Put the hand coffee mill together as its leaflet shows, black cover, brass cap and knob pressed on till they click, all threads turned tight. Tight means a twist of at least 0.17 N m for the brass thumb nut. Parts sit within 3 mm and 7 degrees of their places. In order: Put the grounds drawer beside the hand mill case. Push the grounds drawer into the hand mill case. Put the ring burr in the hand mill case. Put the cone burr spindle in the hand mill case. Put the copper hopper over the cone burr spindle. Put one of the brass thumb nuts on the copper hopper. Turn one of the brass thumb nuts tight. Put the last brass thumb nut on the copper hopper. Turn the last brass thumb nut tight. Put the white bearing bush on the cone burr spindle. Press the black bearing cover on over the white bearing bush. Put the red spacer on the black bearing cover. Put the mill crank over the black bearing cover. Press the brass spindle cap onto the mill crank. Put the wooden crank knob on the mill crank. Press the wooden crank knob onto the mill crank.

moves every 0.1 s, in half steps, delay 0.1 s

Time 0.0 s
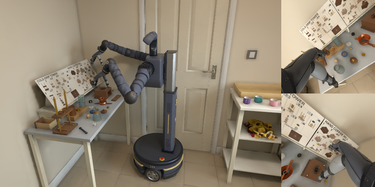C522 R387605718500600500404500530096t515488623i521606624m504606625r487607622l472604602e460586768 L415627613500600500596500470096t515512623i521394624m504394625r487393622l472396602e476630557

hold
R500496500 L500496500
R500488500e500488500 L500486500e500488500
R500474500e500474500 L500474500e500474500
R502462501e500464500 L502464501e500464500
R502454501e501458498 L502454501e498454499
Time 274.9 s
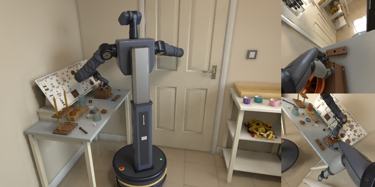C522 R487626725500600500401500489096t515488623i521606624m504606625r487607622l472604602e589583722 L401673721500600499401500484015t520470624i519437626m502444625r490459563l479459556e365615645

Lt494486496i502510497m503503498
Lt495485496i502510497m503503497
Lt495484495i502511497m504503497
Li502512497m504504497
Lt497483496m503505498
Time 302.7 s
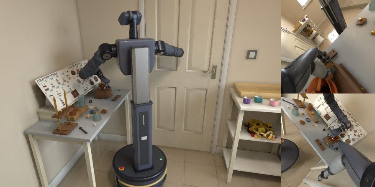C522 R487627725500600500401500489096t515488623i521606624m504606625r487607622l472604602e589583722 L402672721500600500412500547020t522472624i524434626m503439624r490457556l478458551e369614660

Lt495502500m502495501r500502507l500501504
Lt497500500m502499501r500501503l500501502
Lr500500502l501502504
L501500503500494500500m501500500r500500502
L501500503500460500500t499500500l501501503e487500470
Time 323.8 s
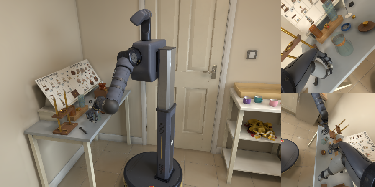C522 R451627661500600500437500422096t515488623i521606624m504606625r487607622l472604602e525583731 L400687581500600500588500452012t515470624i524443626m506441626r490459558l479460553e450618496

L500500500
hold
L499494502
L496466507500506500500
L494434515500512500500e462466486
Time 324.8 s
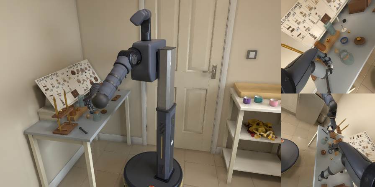C522 R450627661500600500437500422096t515488623i521606624m504606625r487607622l472604602e525583731 L397660588500600500576500435012t515470624i524443626m506441626r490458556l478459552e437607493

L487400532500526500500
L486400531500526500500
L487402529500526500500
L488414526501524498500
L493430521501520498500
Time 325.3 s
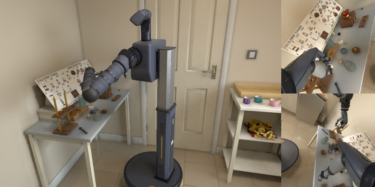C522 R450627661500600500437500422096t515488623i521606624m504606625r487607622l472604602e525583731 L394633596500600500558500418012t515470624i524443626m506441626r490458556l478459552e424599497

L495460513
L498486504
L500500500500500500500
hold
L500500500
B503500494
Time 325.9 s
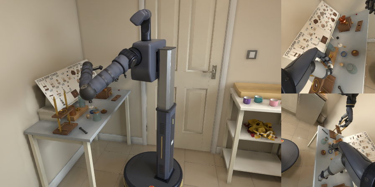C522 R451627661500600500437500422096t515488623i521606624m504606625r487607622l472604602e525583731 L393626598500600500552500415012t515470624i524443626m506441626r490458556l478459552e420597501

B507500484
B512500472
L497502505 B517499461
R500502504 Lt503487496r500499499l500500499 B521499450
B525499443
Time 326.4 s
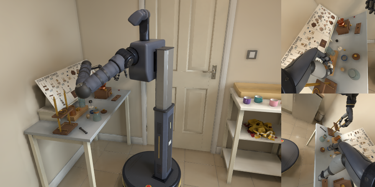C522 R452626668500600500431500427096t515488623i521606624m504606625r487607622l472604602e532583732 L390626610500600500545500411012t515470624i524443626m506441626r490458556l478459552e409597511

L501500503 B528498437
B531498430
R501500503 L501500503 B532498426
Lt501488497 B533498424
L502498501500502500500 B534497422
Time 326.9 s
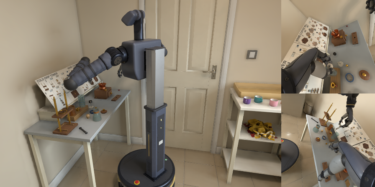C522 R459627688500600500417500444096t515488623i521606624m504606625r487607622l472604602e553583733 L385626646500600500524500403012t516469624i524443626m506441626r490457556l478459551e379598550

B534497423
B532498428
B529498434
L501500498 B527498438
B524498446
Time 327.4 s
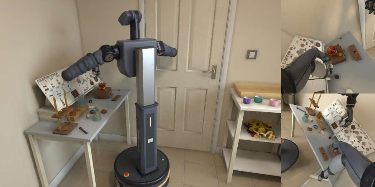C522 R475627714500600500404500472096t515488623i521606624m504606625r487607622l472604602e577583728 L392626696500600500492500400012t515469624i524443626m506441626r490457556l478459551e358597600

B519499457
B514499467
R497498496 L498498495 B510499476
B505499487
L498498495500498500500
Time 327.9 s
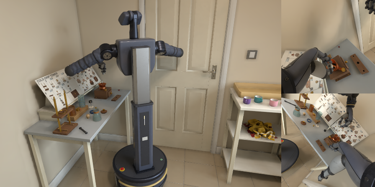C522 R486627724500600500401500488096t515488623i521606624m504606625r487607622l472604602e589583722 L401626719500600500477500403012t515469624i524443626m506441626r490457556l478459551e353597630

hold
hold
hold
hold
L487506525500510500500 B500500500
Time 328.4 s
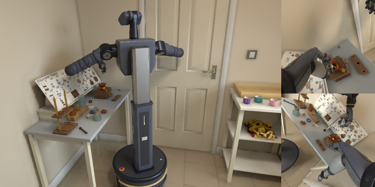C522 R487627724500600500401500488096t515488623i521606624m504606625r487607622l472604602e589583722 L402626719500600500477500403012t515469624i524443626m506441626r490457556l478459551e353597631

L473516551500520500500
L465536570501528498500
L462554575501532498500
L466560563501526498500
L477556542500516500500
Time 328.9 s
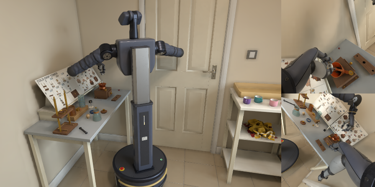C522 R486627724500600500401500488096t515488623i521606624m504606625r487607622l472604602e589583722 L395633733501600499459500409012t515469624i524443626m506441626r490457556l478459551e355601639

L490534519502508501500
L497510505t500488496
hold
hold
Lt501490498i499506498m500505498
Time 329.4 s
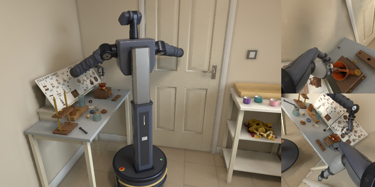C522 R487626724500600500401500488096t515488623i521606624m504606625r487607622l472604602e589583722 L392641739501600500452501412012t515469624i524443626m506441626r490457556l478459551e358604643

Lt501492498i499505498
hold
Lm500504498r500500501
Ll501500501
hold
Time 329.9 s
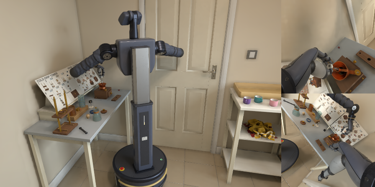C522 R487627724500600500401500488096t515488623i521606624m504606625r487607622l472604602e589583722 L391641739501600500452501412013t514470624i524443626m506441626r490457556l478459551e357604643

hold
L501504498
L501508498
L501510498501502503500
L502508496
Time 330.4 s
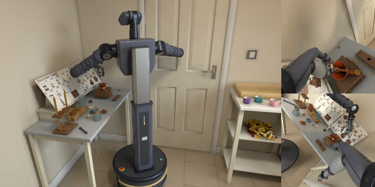C522 R487627724500600500401500488096t515488623i521606624m504606625r487607622l472604602e589583722 L392642738501600500452501412013t514470624i524443626m506441625r490457557l478459551e358605642

L502508496
L499508497502500501500t502491498
L499510497
L500510500
L500510500
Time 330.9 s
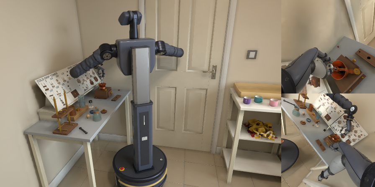C522 R487627724500600500401500488096t515488623i521606624m504606625r487607622l472604602e589583722 L392645738499600501451501413013t515470624i524443626m506441625r490457557l478459551e358605641

L500510500
L500510500
L500512500
L500512500
L501510498
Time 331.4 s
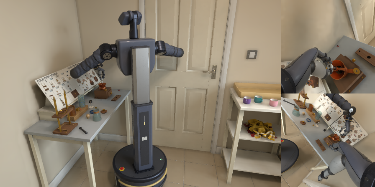C522 R487627724500600500401500488096t515488623i521606624m504606625r487607622l472604602e589583722 L392648738499600501451501413013t515470624i524443626m506441625r490457557l478459551e358606641

L501510498
L500510500
L500510500
L500510500
L500512500
